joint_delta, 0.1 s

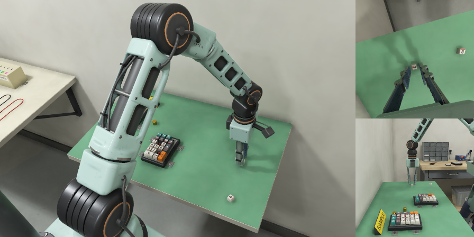R joints -2 43 -16 104 20 35 56, 512 -90 36, 1 0 -100, -99 -14 -1, 29. Torso joints 430. Base. Camera -105 -338 847, 57 46 -69, 55 -83 -10

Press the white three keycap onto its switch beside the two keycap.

R502506502498501496498483 B500500500
